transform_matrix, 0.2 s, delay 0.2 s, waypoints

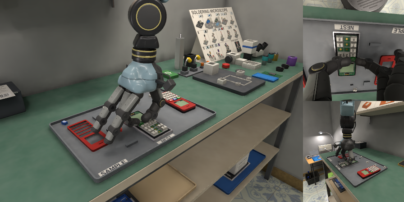R 436 -343 22, 3 8 -100, 36 93 9, 9, tips 0 -18 158, 30 117 163, 0 14 160, -30 118 163. Camera 170 102 345, 41 -80 -44, -89 -46 0
matrix: -0.931 0.363 0.034 0.436 0.364 0.928 0.080 -0.343 -0.003 0.087 -0.996 0.022; gripper: 0.009; thumb: 0.000 -0.018 0.158; index: 0.030 0.117 0.163; middle: 0.000 0.014 0.160; ring: -0.030 0.118 0.163

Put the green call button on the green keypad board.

matrix: -0.931 0.362 0.035 0.437 0.364 0.928 0.080 -0.343 -0.003 0.087 -0.996 0.023; gripper: 0.014; thumb: 0.000 -0.020 0.158; index: 0.030 0.124 0.158; middle: 0.000 0.017 0.160; ring: -0.030 0.123 0.158
